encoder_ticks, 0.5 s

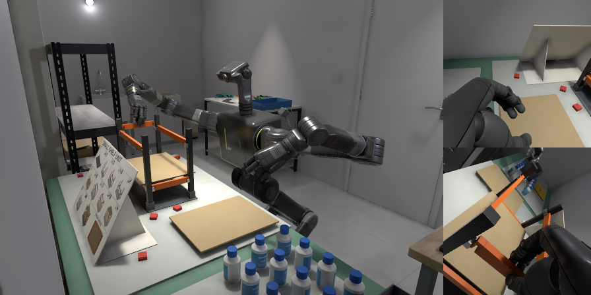R joints 114 70 -73 90 -47 93 117, 427 -315 282, 22 12 -97, -8 99 10, 6, tips 15 35 124, 24 55 125, 6 55 125, -9 40 59, -20 37 55. L joints 93 119 -61 124 -50 63 -154, 297 373 241, 7 -64 -77, -99 -11 0, 29, tips 15 -25 125, 24 -69 126, 7 -69 125, -10 -40 66, -21 -39 60. Torso joints 219. Base. Camera 867 1055 598, -53 -79 -30, -83 55 0
3341,2840,1213,3073,1510,3108,3376,6,15,35,124,24,55,125,6,55,125,-9,40,59,-20,37,55,3105,3407,1350,3458,1479,2764,297,29,15,-25,125,24,-69,126,7,-69,125,-10,-40,66,-21,-39,60,219,0,0,2048

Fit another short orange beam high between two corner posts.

3339,2865,1212,3129,1486,3053,3437,0,17,54,117,22,45,121,6,47,121,-9,40,59,-19,37,55,3105,3407,1350,3458,1479,2764,297,29,15,-24,125,24,-69,126,7,-69,125,-10,-40,66,-21,-39,60,219,0,0,2048
